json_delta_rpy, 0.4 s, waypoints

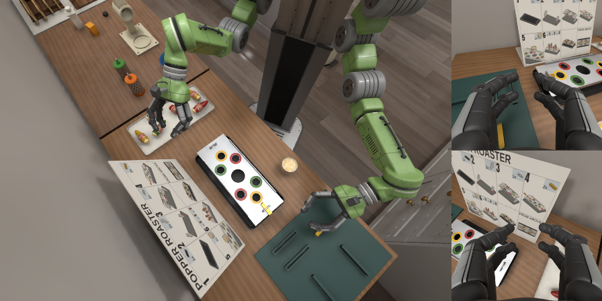R 592 -209 1117, 67 6 -74, 9 -100 0, 40, tips 18 -27 146, 18 28 147, -18 28 147, -18 -28 146. L 613 273 1002, 67 -59 -45, -66 -75 0, 27, tips 18 22 147, 18 -22 147, -18 -22 147, -18 21 146. Base. Camera 769 95 1674, -32 -20 -93, -46 89 -3

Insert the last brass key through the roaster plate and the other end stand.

{"right": {"position": {"x": 0.1, "y": -0.1, "z": 0.0}, "rotation": {"roll": -0.1, "pitch": 0.0, "yaw": 0.0}, "grip": 0.32, "thumb": {"thumb_x": 0.0, "thumb_y": -0.2, "thumb_z": 0.0}, "index": {"index_x": 0.0, "index_y": 0.3, "index_z": 0.1}, "middle": {"middle_x": 0.0, "middle_y": 0.2, "middle_z": 0.1}, "ring": {"ring_x": 0.0, "ring_y": -0.3, "ring_z": 0.1}}, "left": {"position": {"x": 17.0, "y": 73.3, "z": -71.2}, "rotation": {"roll": 0.3, "pitch": 0.3, "yaw": 20.9}, "thumb": {"thumb_x": 0.0, "thumb_y": 0.1, "thumb_z": 0.0}, "index": {"index_x": 0.0, "index_y": 0.5, "index_z": 0.0}, "middle": {"middle_x": 0.0, "middle_y": -0.5, "middle_z": 0.1}, "ring": {"ring_x": 0.0, "ring_y": 0.6, "ring_z": 0.3}}}
